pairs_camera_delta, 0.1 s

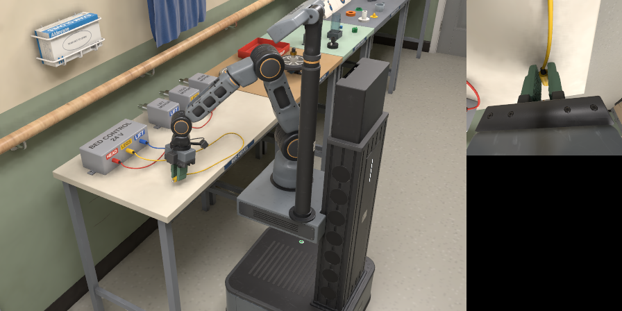R -185 66 1791, -9 91 41, 78 32 -54, 15. Base. Camera 1052, -2 -84 -54

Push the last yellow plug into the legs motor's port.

position x=+4 y=-41 z=+6 rotation rx=-1.2 ry=+4.5 rz=+5.0 grip=-15 | base forward=+0 left=+0 turn_left=+0.0
